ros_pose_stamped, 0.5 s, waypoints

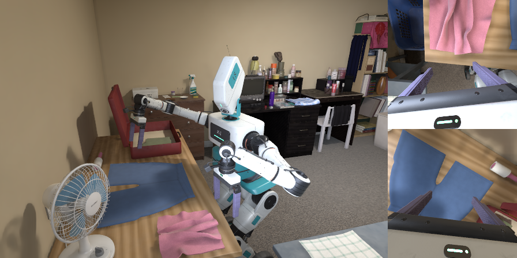R 574 -251 228, 22 3 -97, 11 -99 0, 128. L 356 379 125, 0 0 -100, 0 -100 0, 128. Base. Camera 865 1097 783, -43 -84 -34, -89 46 -2
right_pose: {position: {x: 0.5739, y: -0.2513, z: 0.2281}, orientation: {x: -0.992, y: -0.054, z: -0.113, w: 0.008}}
right_gripper: {position: 0.1280}
left_pose: {position: {x: 0.3559, y: 0.3789, z: 0.1254}, orientation: {x: 1.000, y: 0.000, z: -0.002, w: 0.000}}
left_gripper: {position: 0.1280}
base: {forward: 0.0000, left: 0.0000, turn_left: 0.000}

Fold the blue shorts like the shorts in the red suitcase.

right_pose: {position: {x: 0.5739, y: -0.2505, z: 0.2281}, orientation: {x: -0.992, y: -0.053, z: -0.113, w: 0.007}}
left_pose: {position: {x: 0.3557, y: 0.3786, z: 0.1256}, orientation: {x: 1.000, y: 0.000, z: 0.000, w: 0.000}}
base: {forward: 0.0082, left: -0.0013, turn_left: -0.165}
